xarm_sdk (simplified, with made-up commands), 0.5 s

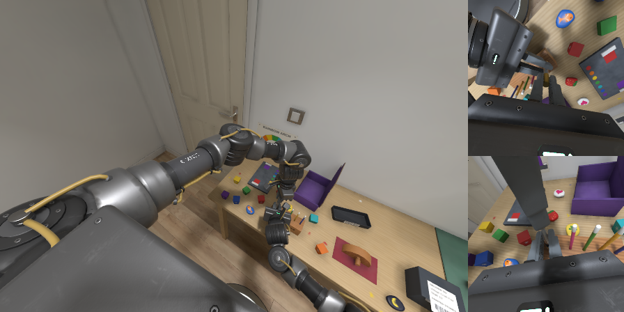R 560 27 107, 85 15 -50, 18 -98 0, 11. L 563 28 165, 0 0 -100, 86 51 0, 12. Base. Camera 123 38 828, 63 33 -70, 47 -88 0
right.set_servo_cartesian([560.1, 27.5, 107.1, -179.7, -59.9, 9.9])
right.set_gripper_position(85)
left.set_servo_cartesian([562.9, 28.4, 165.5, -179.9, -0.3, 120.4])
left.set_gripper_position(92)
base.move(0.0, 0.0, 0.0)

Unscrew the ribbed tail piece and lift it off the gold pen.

right.set_servo_cartesian([559.8, 27.4, 106.6, -179.9, -60.0, 10.1])
right.set_gripper_position(46)
left.set_servo_cartesian([562.8, 28.2, 167.9, -179.9, -0.1, 182.3])
left.set_gripper_position(49)
